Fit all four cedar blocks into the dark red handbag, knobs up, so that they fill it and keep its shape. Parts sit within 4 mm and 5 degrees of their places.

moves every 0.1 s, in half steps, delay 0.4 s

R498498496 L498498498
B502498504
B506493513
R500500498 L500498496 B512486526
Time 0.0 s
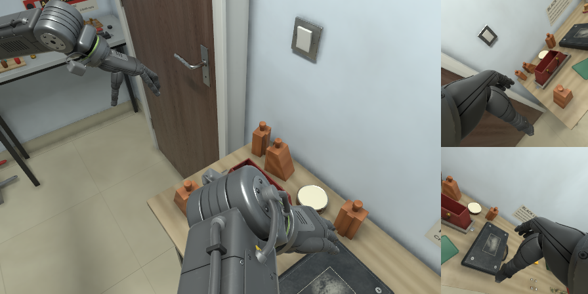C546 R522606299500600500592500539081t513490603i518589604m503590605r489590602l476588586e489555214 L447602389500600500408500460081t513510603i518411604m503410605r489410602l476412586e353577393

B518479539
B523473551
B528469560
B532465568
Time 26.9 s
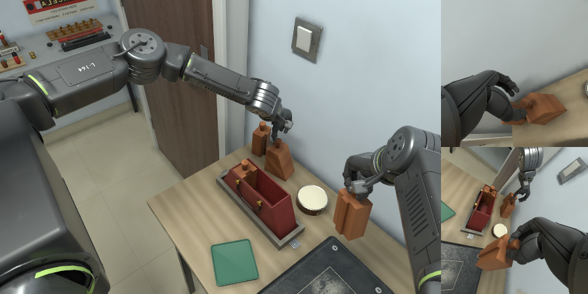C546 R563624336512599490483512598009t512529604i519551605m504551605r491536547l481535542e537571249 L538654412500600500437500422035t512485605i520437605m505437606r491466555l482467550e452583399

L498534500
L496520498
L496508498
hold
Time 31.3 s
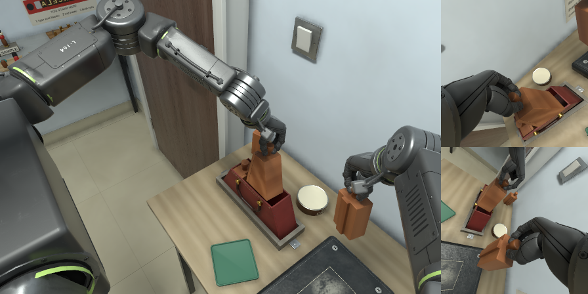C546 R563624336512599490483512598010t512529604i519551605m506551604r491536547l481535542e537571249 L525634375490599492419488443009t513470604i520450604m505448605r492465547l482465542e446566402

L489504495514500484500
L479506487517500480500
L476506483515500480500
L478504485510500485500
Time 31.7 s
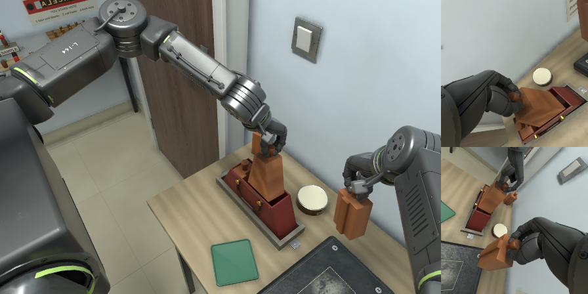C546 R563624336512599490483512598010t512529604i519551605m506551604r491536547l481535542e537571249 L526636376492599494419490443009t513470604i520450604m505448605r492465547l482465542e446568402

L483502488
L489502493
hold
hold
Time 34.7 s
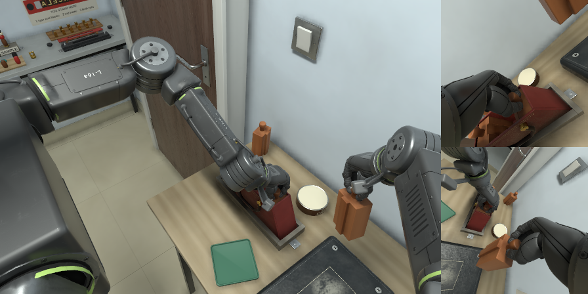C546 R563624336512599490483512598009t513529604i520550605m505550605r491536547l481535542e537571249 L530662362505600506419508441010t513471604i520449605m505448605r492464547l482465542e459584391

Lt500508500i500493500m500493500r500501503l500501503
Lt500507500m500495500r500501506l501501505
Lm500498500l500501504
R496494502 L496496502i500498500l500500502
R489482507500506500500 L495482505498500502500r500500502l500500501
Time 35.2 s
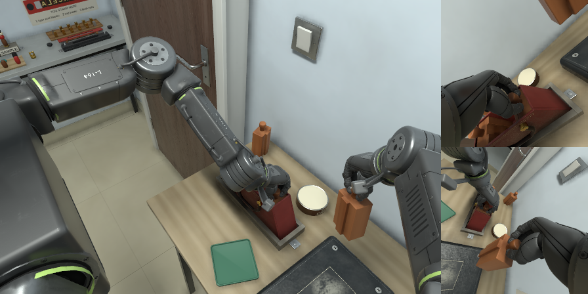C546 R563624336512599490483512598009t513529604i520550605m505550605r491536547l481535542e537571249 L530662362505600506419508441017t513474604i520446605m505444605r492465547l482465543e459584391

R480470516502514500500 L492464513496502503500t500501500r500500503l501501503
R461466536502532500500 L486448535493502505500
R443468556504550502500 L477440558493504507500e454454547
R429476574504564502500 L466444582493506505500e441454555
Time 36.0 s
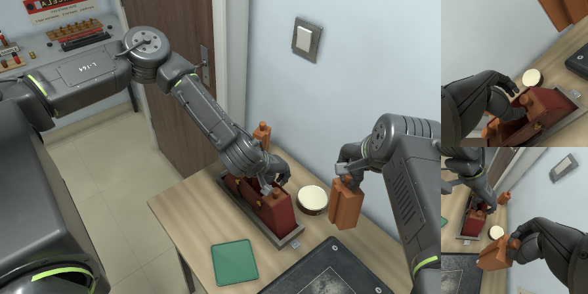C546 R558619341509599489499511599009t513529604i520550605m505550605r491536547l481535542e536567251 L529654367502600503419503442030t512482604i520439605m505439605r492466555l482468550e454579396

R420508581500574500500 L452480615500508500500e418488542
R420516581498574500500 L454482615500508500500e421492537
R418524581498572502500 L454482615500508500500e428492530
R425540573498562500500 L454482615500508500500
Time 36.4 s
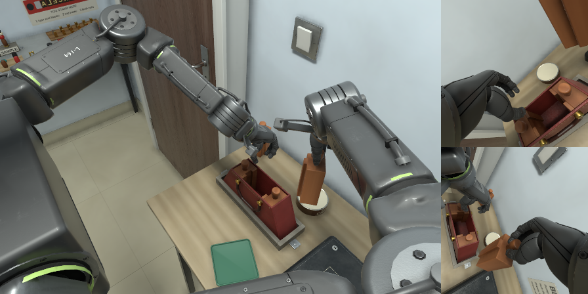C546 R545618355503599488540510591009t513529604i520550605m505550605r491536547l481535542e534558265 L522647385500600500416500446030t512482604i520439605m505439605r492466556l482468550e441572407

R436554561498550500500 L454482611500508500500
R459554539500532500500 L457482608502506500500
R477546519500516500500 L462484598502506500500
R491528505 L470486577
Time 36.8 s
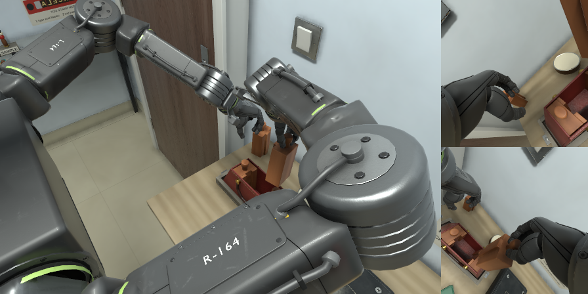C546 R531620370497599486575511565009t513529604i520550605m505550605r491536547l481535542e527554287 L514644406500600500413500450030t512482604i520439605m505439605r492466556l482468550e426570414

L478490552500504500500
L487492527
L493496511
hold
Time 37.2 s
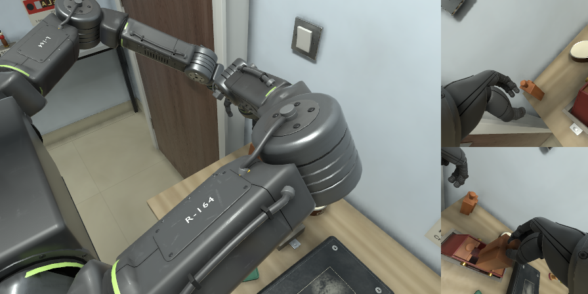C546 R522630379494599486588512546009t513529604i520550605m505550605r491536547l481535542e520559302 L506642426500600500411500454030t512482604i520439605m505439605r492466556l482468550e415570417

hold
hold
hold
hold
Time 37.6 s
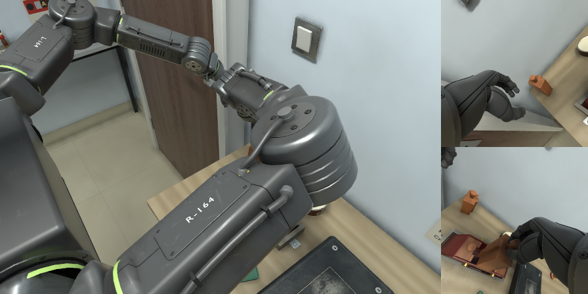C546 R522631379494599486588512545009t513529604i520550605m505550605r491536547l481535542e520560303 L504641433500600500410500455030t512482604i520439605m505439605r492466556l482468550e412571418

R501498494t499510497m500495498 L501498494
L503498492
R503498492
R501498494e498498502 L501498494
Re496494502
hold
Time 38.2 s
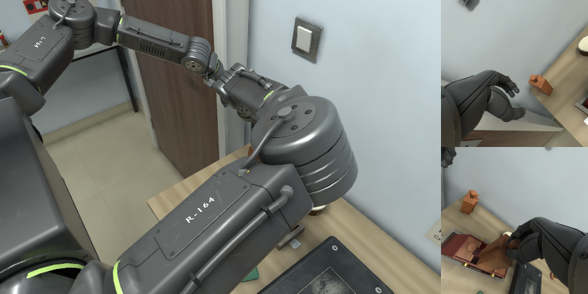C546 R522631379494599486588512545009t513529604i520550605m505551605r491536547l481535542e520560303 L504641433500600500411500455030t512482604i520439605m505439605r492466556l482468550e412571418

hold
R498504498502498500500
R498512496502496500500
R500516496
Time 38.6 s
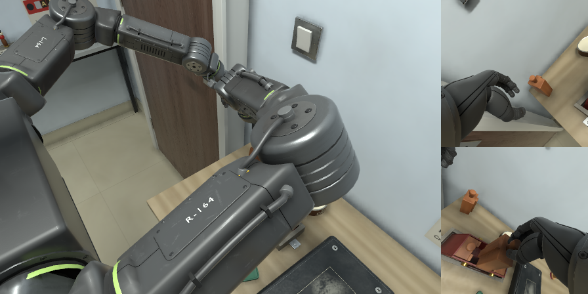C546 R522632379494599486588512545009t512529604i520550605m505551605r491536547l481535542e520560303 L504641433500600500411500455030t512482604i520439605m505439605r492466556l482468550e412571418

R500516496t501510497m500494498
R500516496
R500514498502500500500
R506510503502500498500
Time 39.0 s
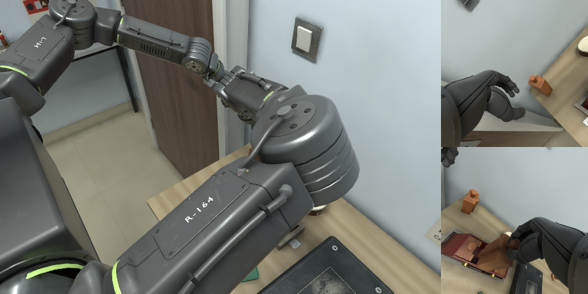C546 R522633379494599487588512547009t512529604i520550605m505551605r491536547l481535542e520560303 L504641433500600500411500455030t512482604i520439605m505439605r492466556l482468550e412571418

R509504505505500495500
R502502498509500489500
R491504491514498484500
R482504484517500480500
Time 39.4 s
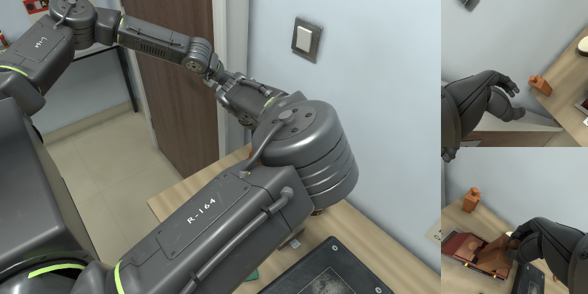C546 R522636379494599487588512547009t512529604i520550605m505551605r491536547l481535542e520562303 L504641433500600500411500455030t512482604i520439605m505439605r492466556l482468550e412571418

R478506481517500480500
R480504481512500487500
R484504486
R491502491502500498500
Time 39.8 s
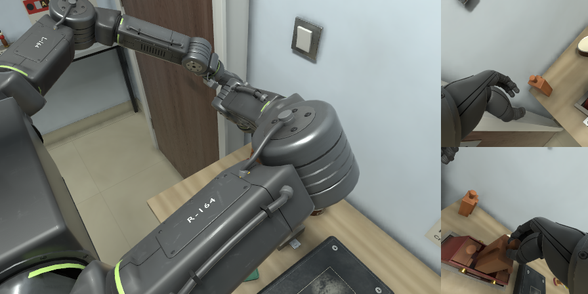C546 R522637379501600493588503548009t512529604i520550605m505551605r491536547l481535542e520562303 L504641433500600500411500455030t512482604i520439605m505439605r492466556l482468550e412571418

hold
hold
Rt502510497m500494497
hold
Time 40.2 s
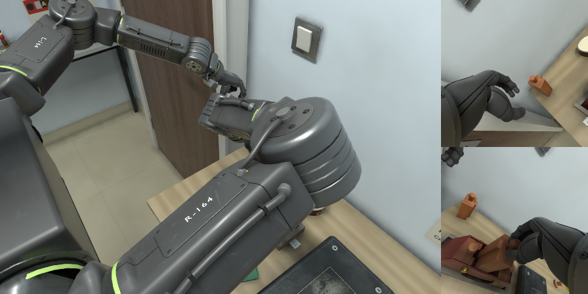C546 R519638377508600499588493548009t512529604i520550605m505551605r491536547l481535542e520560303 L504641433500600500411500455030t512482604i520439605m505439605r492466556l482468550e412571418

R498500496
R498514498498500498500
R496530500495502493500e487520525
R494550503e484530530
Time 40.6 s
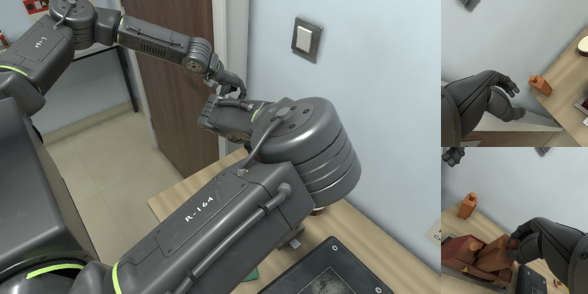C546 R519638377509600499588493548009t513529604i520550605m505550605r491536547l481535542e520560303 L504641433500600500411500455030t512482604i520439605m505439605r492466556l482468550e412571418

R491560507e486540531
R493566507504500500500e493548523
R494566503506500503500e498550516
R496562500507500505500e505556507
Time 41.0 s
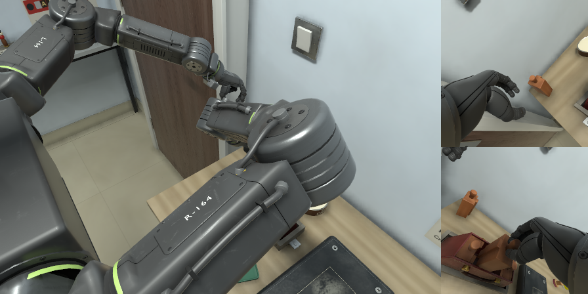C546 R519642377511599497588492547009t513529604i520550605m505550605r491536547l481535542e519562304 L504641433500600500411500455030t512482604i520439605m505439605r492466556l482468550e412571418

R496554500e510558497
R498542500504500502500e508552497
R496530502e502540502
R496518502502500500500e498520504
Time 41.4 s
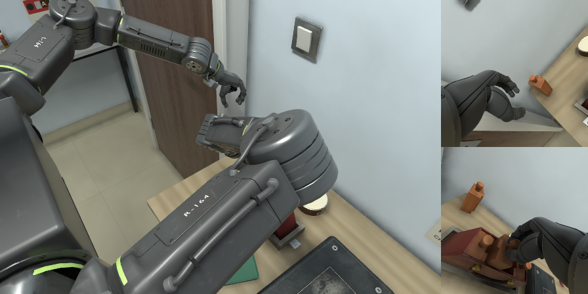C546 R518653378510599498588492547009t513529604i520550605m505550605r491536547l481535542e518569309 L504641433500600500411500455030t512482604i520439605m505439605r492466556l482468550e412571418

hold
L498498496
hold
hold
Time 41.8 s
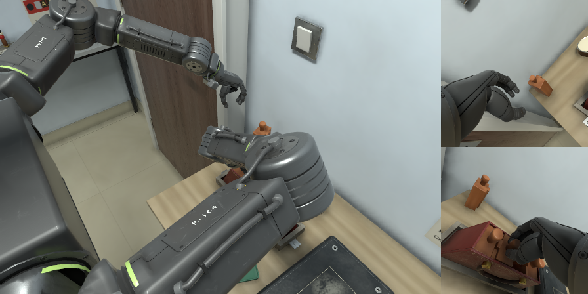C546 R517661379509600500588492547009t513529604i520550605m505550605r491536547l481535542e519578309 L504641433500600500411500455030t512482604i520439605m505439605r492466556l482468550e412571418

hold
R498498496t501508498i499496499m500496498
Rt500503499i500499499m500498499
Rt500499500i500501500m500501500
Rt500499500i500501500m500501500
Rt500498500i500502500m500502500
Rt500498500i500502500m500502500
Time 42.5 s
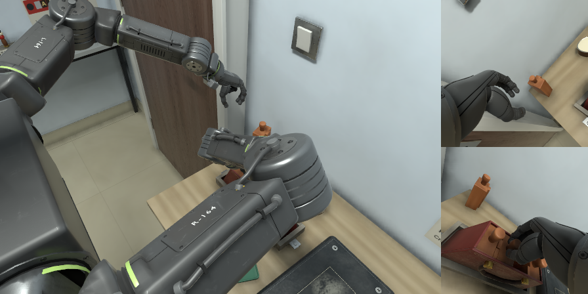C546 R517662379509600500588492547009t513529604i520550605m505551605r491536547l481535542e519579309 L504641433500600500411500455030t512482604i520439605m505439605r492466556l482468550e412571418

Rt500494500i500506500m500506500r500499501l500500501
Rt500493500i500508500m500507500l501498502
Rt500494500r500500504l500499503
Rt500496500r500499503l501498504
Rr500499506l500499505
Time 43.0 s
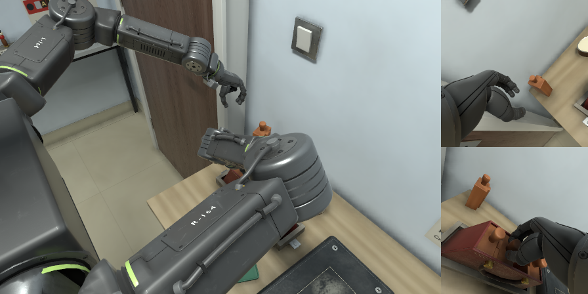C546 R517662379509600501588492547014t512526604i520553605m505553605r491536547l481535542e519578309 L504641433500600500411500455030t512482604i520439605m505439605r492466556l482468550e412571418

hold
R500496498r500500504 L502500496t500503500i500497500m500497500
R500480498500500504500l501500501 L519506496502492500500
R503460494499500508500i500500501l501500501 L541514495502484500500m500498500
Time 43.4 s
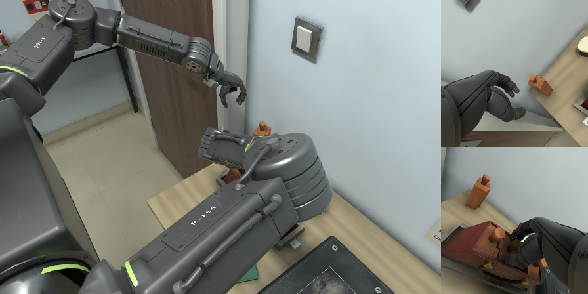C546 R517662379509600500588492547029t512519604i520560605m505560605r491535550l482533546e519578309 L504641433500600500411500455030t512482604i520439605m505439605r492466556l482468550e412571418

R510442481501496512500 L569526494502472500500
R521434462501492512500 L590536493500464500500
R532442433499486510500 L594544491500464500500
R543454411499482506500e559472394 L586544490500470498500
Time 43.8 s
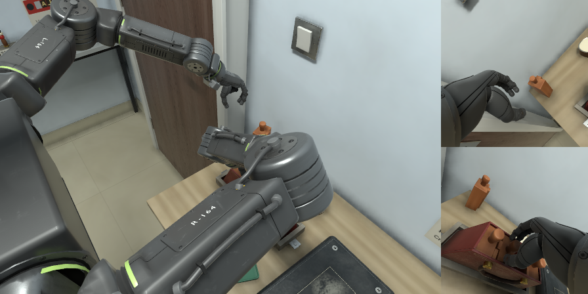C546 R517660379508600500588493547029t512518604i520561605m505560605r491534555l482532549e519578309 L506641433500600500412500453034t512484604i520437605m505437605r492466556l482468550e413571418

R549464395500480504500 L563542492502480498500
R554470390500478502500 L545534493
R552474387498476500500 L525522497
R552476387498476500500e526476366
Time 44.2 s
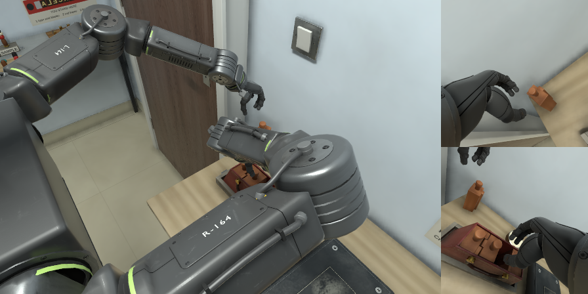C546 R521650372501600500586499552029t512518604i520561606m505560605r491534555l482532550e525571300 L521648432499600499422499437035t512484604i520436605m505437605r492466556l482468550e429575413

R549476393498478500500e516482367
R546478401500480500500e510504366
R538482420500484500500e503514390
R527486443500490500500
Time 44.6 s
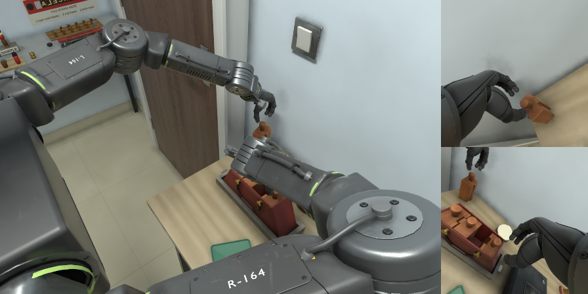C546 R530645353500600501578499563029t512518604i520561606m505560605r491534555l482532550e534567277 L528654431500600500427500432035t512484604i520436605m505437605r492466556l482468550e440581408

R514492469498494500500
hold
R498498498
hold
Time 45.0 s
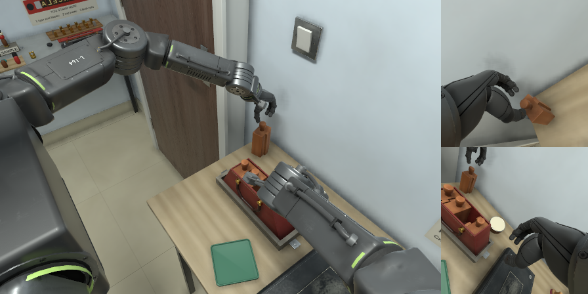C546 R538641337500600501570499571029t512518604i520561606m505560605r491534555l482532550e536566253 L529654431500600500427500432035t512484604i520436605m505437605r492466556l482468550e441582407

hold
hold
hold
R498500500
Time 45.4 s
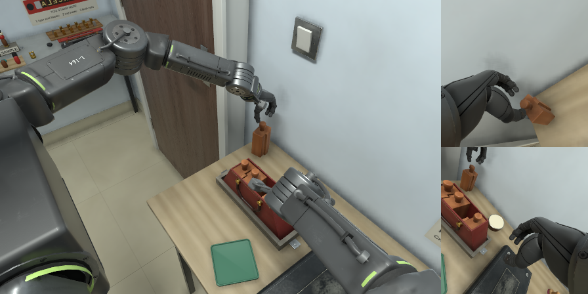C546 R539640334500600500569500573029t512518604i520561606m505560605r491534555l482532550e536566248 L529654431500600500427500432035t512484604i520436605m505437605r492466556l482468550e441582407

R498500502 L496498502
hold
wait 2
L496512498
L496526498e515512492
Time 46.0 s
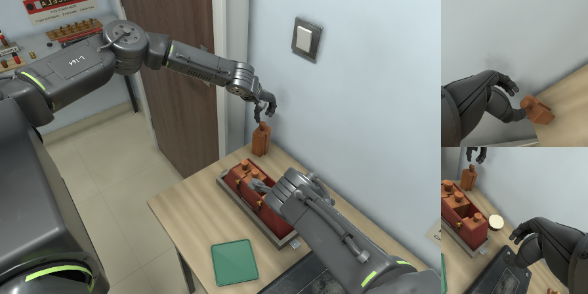C546 R539641334500600500569500573029t512518604i520561606m505560605r491534555l482532550e536566249 L529654431500600500427500432035t512484604i520436605m505437605r492466556l482468550e441582408

L498540498e513524490
L498544498e518526488
L498542500e513532490
L496534500e511526491
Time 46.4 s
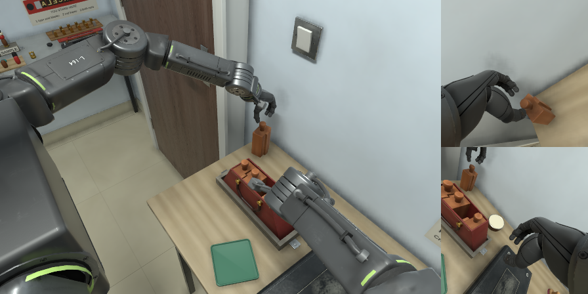C546 R539641335500600500569500573029t512518604i520561606m505560605r491534555l482532550e536566249 L528655432500600500427500432035t512484604i520436605m505437605r492466556l482468550e441582408

L496522498
L496510498
hold
Lt500498500i500502500m500503500
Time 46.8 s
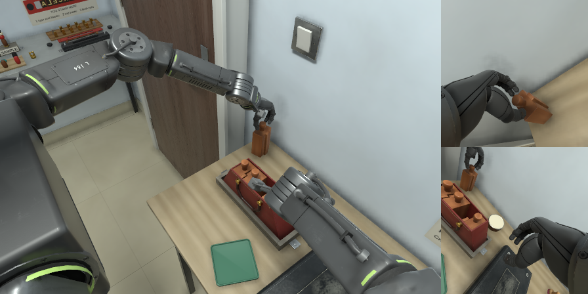C546 R539641335500600500569500573029t512518604i520561606m505560605r491534555l482532550e536566249 L528663432500600500427500432035t512484604i520436605m505437605r492466556l482468550e443586406

Lt500492500i500507500m500508500
Lt500489500i500511500m500512500
Lt500489500i500511500m500511500
Lt500492501m500505500
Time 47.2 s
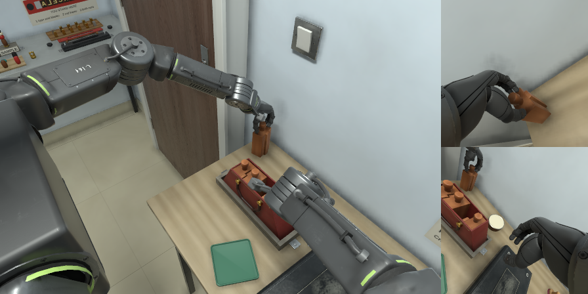C546 R539641335500600500569500573029t512518604i520561606m505560605r491534555l482532550e536566249 L528665432500600500427500432035t512484604i520437605m505437605r492466556l482468550e443588406

Lt500498501m500504500
Lt500500499i499500500m500502499
Lt501495497i499502499m500504498r500500498l500499499
Lt501490496i499503499m500505498l500500498
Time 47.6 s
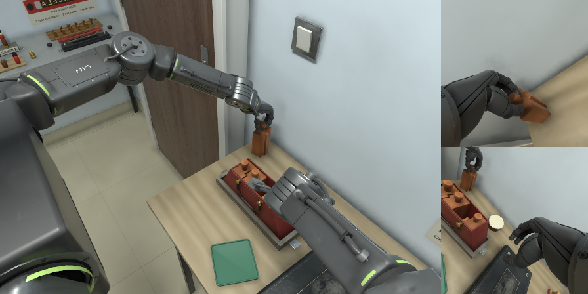C546 R539641335500600500569500573029t512518604i520561606m505560605r491534555l482532550e536566249 L528665432500600500427500432014t512474604i520447605m505448606r492466556l482468550e443588406

Lt501495498i500502499m500502499r500500497
L498494498t500495499m500503499l501500498
L498478498t500495498i500503499r500500498l501500498
L498458498t500493498m500504498r500500498
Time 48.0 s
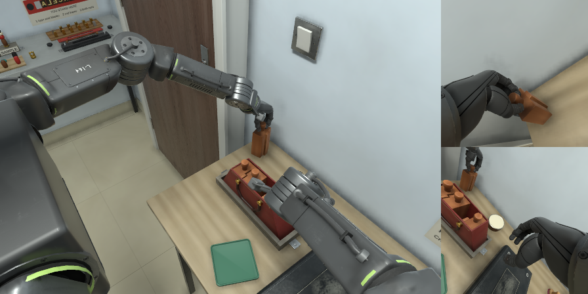C546 R539641335500600500569500573029t512518604i520561606m505560605r491534555l482532550e536566249 L528665432500600500427500432011t513473604i520449605m505450605r492466555l482467550e443588406

L497428492i499504499r500500498l500500498
L496402481498502500500m500505498r500500498l500500498
L494386465496506500500t500492498i499504499r500500498e476432513
L492382447494508501500t501490497i499505499m499505498r500500498l500500498e477428509
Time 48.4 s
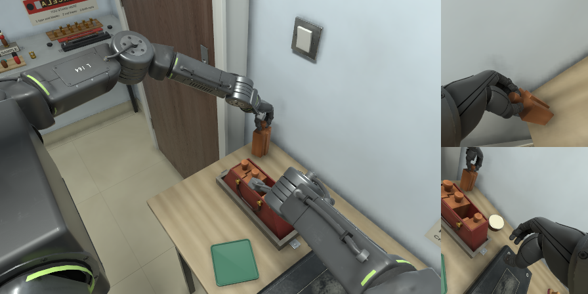C546 R539641335500600500569500573029t512518604i520561606m505560605r491534555l482532550e536566249 L528663432500600500427500432011t513472603i520449604m505450605r492466552l483467547e443587406

L491390424492512501500e477430505
L489402406490514501500t501489497m499506498r499499498l500499499
L489420392488516501500i499506498
L488432382488516501500
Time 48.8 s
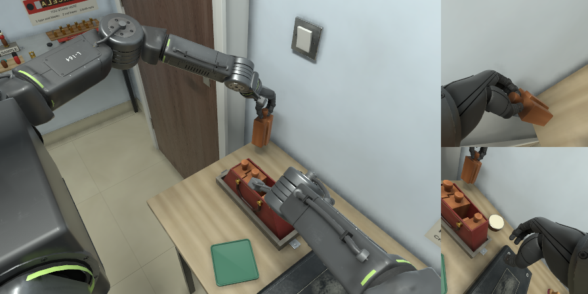C546 R539641335500600500569500573029t512518604i520561606m505560605r491534555l482532550e536566249 L528647428501600499425500433010t513472603i520449605m506450605r492466550l483467545e439578408

L487446376486518500500
L487456374486518498500t500490497r500499499l500499499e499468492
L488468382486518498500
L489478392488516499500
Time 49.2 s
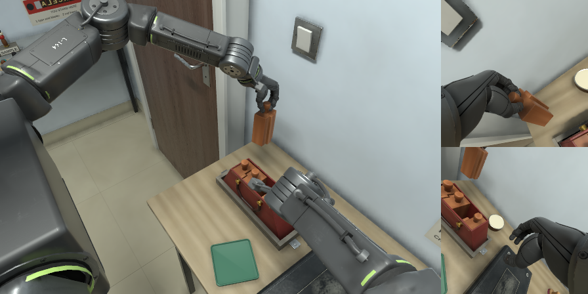C546 R539641335500600500569500573029t512518604i520561606m505560605r491534555l482532550e536566249 L527632414500600495421497439009t513472604i520449605m505451605r492466548l482466544e435567409

L491492408490514499500
L491504424492510499500
L493518445494506499500
L494526463
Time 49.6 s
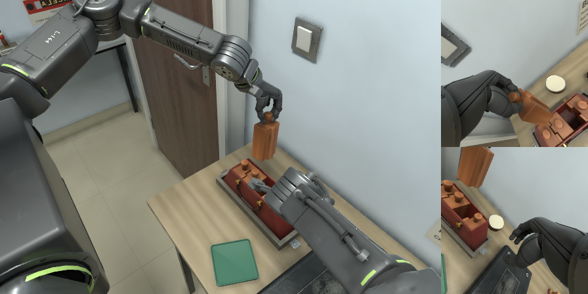C546 R539641335500600500569500573029t512518604i520561606m505560605r491534555l482532550e536566249 L525624391500599487414493449009t513472604i520450605m505451605r492465547l482465543e434561408

L496522481498502500500
hold
hold
hold
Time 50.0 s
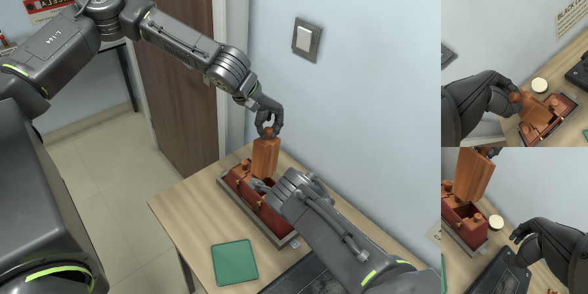C546 R539641335500600500569500573029t512518604i520561606m505560605r491534555l482532550e536566249 L524625378500598483412492454009t513472604i520450605m505451605r492465547l482465543e436561407

hold
L496500500496502498500
L496504502495504495500
L496510502495504495500
L496516502495504495500
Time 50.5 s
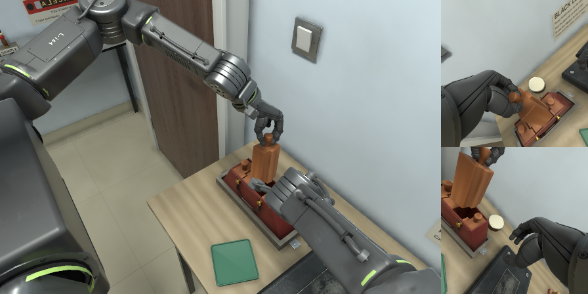C546 R539641335500600500569500573029t512518604i520561606m505560605r491534555l482532550e536566249 L524627377500598482411491455009t513472604i520450605m505451605r492465547l482465543e437562407

L498524498
L498530496
L500528496e510512497
L500522496
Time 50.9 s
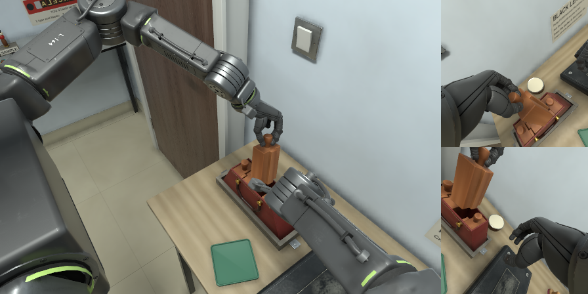C546 R539641335500600500569500573029t512518604i520561606m505560605r491534555l482532550e536566249 L523628377501598480410492456009t513472604i520450605m505451605r492465547l482465543e436564408

L498516498t499490497r500499500
L498514500500500498500
L503510504502500496500
L509506507505500495500
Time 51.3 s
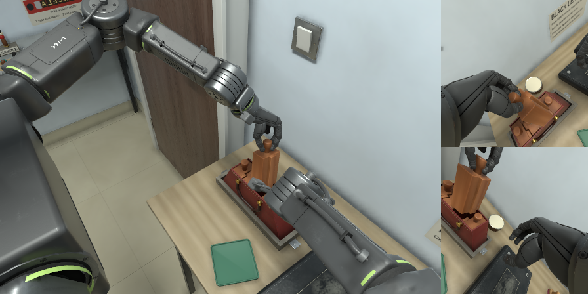C546 R539641335500600500569500573029t512518604i520561606m505560605r491534555l482532550e536566249 L524633376502598478410492458009t513472604i520450605m505451605r492465547l482465543e436567409

L502504502509498489500
L489504495512498483500
L475504487515498480500
L472504484517498480500
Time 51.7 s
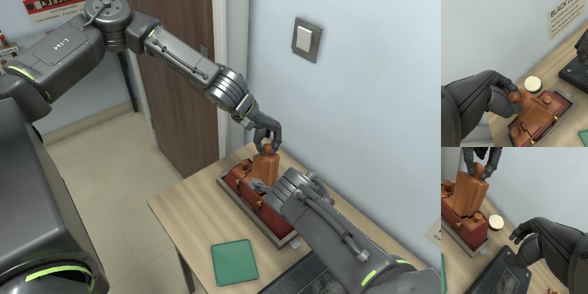C546 R539641335500600500569500573029t512518604i520561606m505560605r491534555l482532550e536566249 L524636377503598478410493458009t512472604i520450605m505451605r492464547l482465543e437568409

L477502487516498488500
L485502492514498498500
L495504487515500508500e528484481
L504506482518500514500
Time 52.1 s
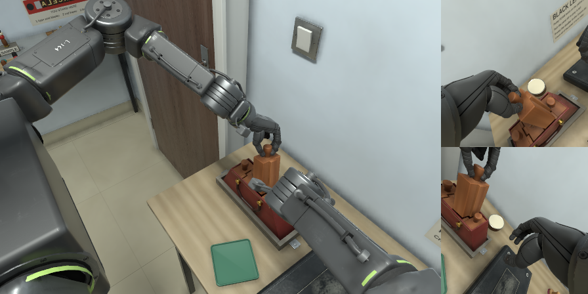C546 R539641335500600500569500573029t512518604i520561606m505560605r491534555l482532550e536566249 L524637376511598485410503457009t511472604i520450605m505451605r492464547l482465543e436570410

L511506477522500517500
L513504477522500517500
L508504483515500512500
hold
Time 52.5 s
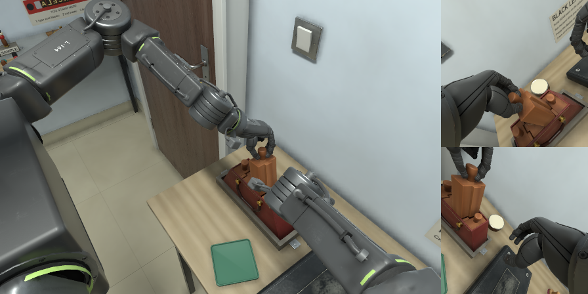C546 R539641335500600500569500573029t512518604i520561606m505560605r491534555l482532550e536566249 L521638375515599494411511456009t511472604i520450605m505451605r492464547l482465543e436570409

hold
Lt502490497
hold
hold
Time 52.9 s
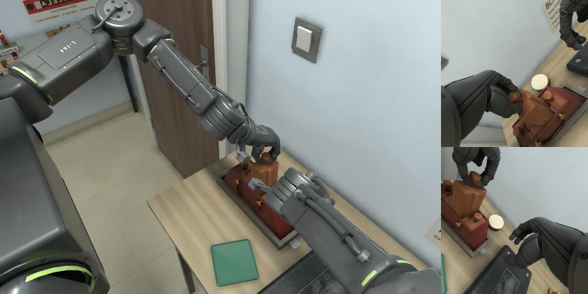C546 R539641334500600500569500573029t512518604i520561606m505560605r491534555l482532550e536566249 L523639372505600506410507458009t511472604i520450605m505451605r492464547l482465543e444567403

hold
L500512498504496502500
L500528498504494502500
L500546496504494502500
